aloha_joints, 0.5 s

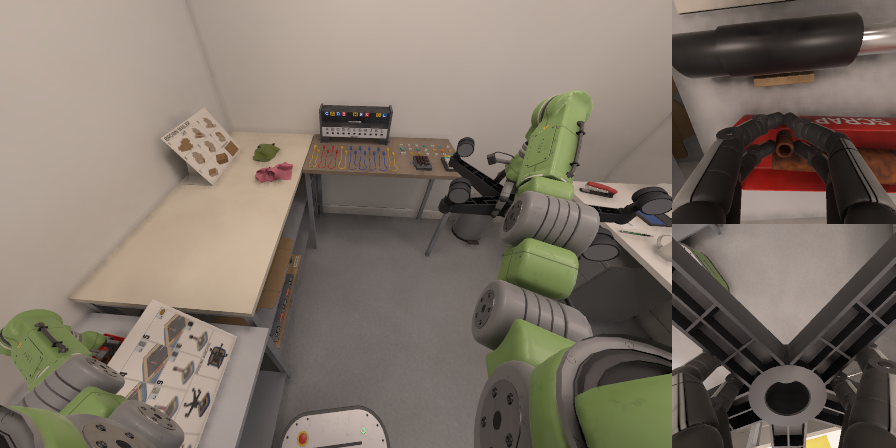R joints 35 66 33 14 119 149 115, 583 -550 1105, 0 0 -100, 86 -51 0, 118, tips 17 -64 145, 18 70 144, -18 45 146, -18 -40 146. L joints 59 27 38 16 30 -98 -46, 364 659 757, 0 0 -100, -96 29 0, 0, tips 18 6 146, 18 -7 146, -18 -16 146, -18 18 146. Torso joints 690. Base. Camera 117 -10 1538, 70 -7 -71, -10 -100 0
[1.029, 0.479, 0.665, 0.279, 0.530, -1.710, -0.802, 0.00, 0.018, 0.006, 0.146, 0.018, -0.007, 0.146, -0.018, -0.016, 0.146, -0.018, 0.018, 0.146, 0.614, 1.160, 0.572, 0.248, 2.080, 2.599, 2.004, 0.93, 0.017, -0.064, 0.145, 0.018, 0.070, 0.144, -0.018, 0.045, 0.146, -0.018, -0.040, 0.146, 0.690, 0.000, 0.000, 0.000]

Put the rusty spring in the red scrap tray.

[1.031, 0.541, 0.536, 0.271, 0.488, -1.609, -0.849, 0.00, 0.018, 0.003, 0.145, 0.018, -0.004, 0.144, -0.018, -0.011, 0.145, -0.018, 0.013, 0.145, 0.608, 1.158, 0.592, 0.236, 2.060, 2.604, 1.999, 0.82, 0.019, -0.002, 0.137, 0.014, -0.008, 0.135, -0.021, -0.027, 0.104, -0.021, 0.028, 0.107, 0.690, 0.000, 0.000, 0.000]
